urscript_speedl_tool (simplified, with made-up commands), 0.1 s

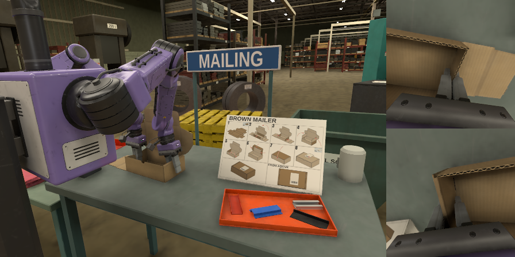R -96 444 959, 20 97 -12, -80 24 54, 21. L -282 443 1087, 1 100 1, -82 0 57, 6. Base. Camera 476, -1 27 96, 100 4 0

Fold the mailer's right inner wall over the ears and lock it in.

right: speedl(in_tool([-0.005, -0.017, -0.033, 0.02, -0.27, -0.68]), a=5)
right: rq_move(134)
left: speedl(in_tool([0.000, 0.000, 0.000, 0.00, 0.00, 0.00]), a=5)
left: rq_move(255)
set_base([0.000, 0.000, 0.00])
